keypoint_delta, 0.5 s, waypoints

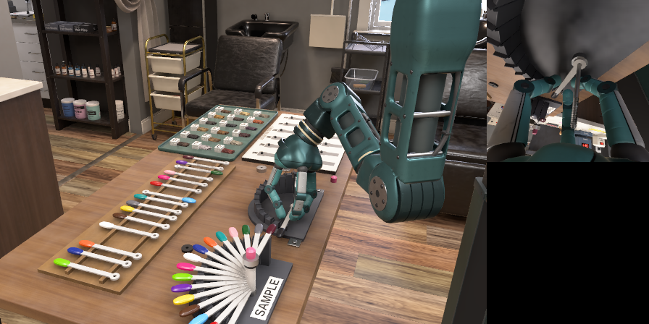R 100 474 784, -11 92 -38, 92 -6 -40, 17, tips 0 -21 153, 13 7 150, -12 7 150. Base. Camera 1401, 0 42 91, 100 0 0

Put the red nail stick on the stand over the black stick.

R500478501491500504509499496t500498500i505503502m495503502 B500500500
